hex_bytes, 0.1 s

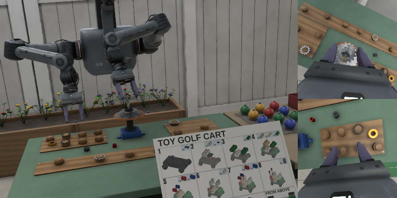R -380 486 1418, 12 88 -46, -97 0 -26, 59. L -113 381 1396, 29 76 -58, -90 0 -45, 61. Base. Camera 581, -2 28 96, 100 6 0

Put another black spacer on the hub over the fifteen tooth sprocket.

7AE8B78697EE7F981C5FD7AF80481B81280F7DE73E800800800
